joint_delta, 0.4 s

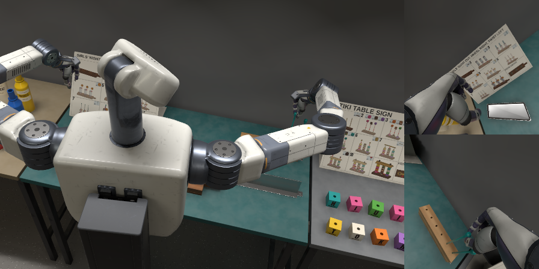R joints 85 62 -102 55 120 -43 -37, 644 -535 256, 0 0 -100, 96 29 0, 3, tips 15 32 124, 16 56 126, 7 44 69, -10 40 62, -21 40 56. L joints 89 65 -96 93 75 -49 25, 622 361 313, 0 0 -100, -99 17 0, 27, tips 15 -18 124, 15 -76 126, 7 -44 74, -10 -40 66, -21 -39 59. Torso joints 871. Base. Camera -561 -174 1281, 71 1 -71, 8 -99 7

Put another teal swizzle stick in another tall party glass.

R613531473576431438595497t501508498i501492498m500500495r500501496l500501497 L499500500500499501500499t500500500i500499500m500500499r500500500l500500500 T501
